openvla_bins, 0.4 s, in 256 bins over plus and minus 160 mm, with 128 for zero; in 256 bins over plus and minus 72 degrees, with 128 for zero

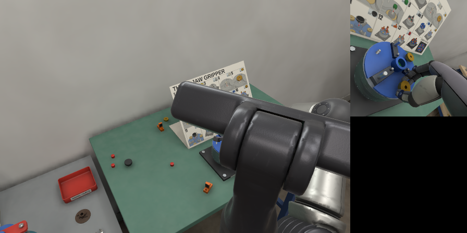R 248 127 1007, 5 77 64, 32 -62 72, 18, tips 15 25 104, 20 54 105, 5 57 105, -8 37 47. Base. Camera 1721, -5 -77 -64

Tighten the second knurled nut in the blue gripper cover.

128 129 128 132 196 185 9 127 128 128 128 128 128 128 129 128 128 128 128 128 128 128
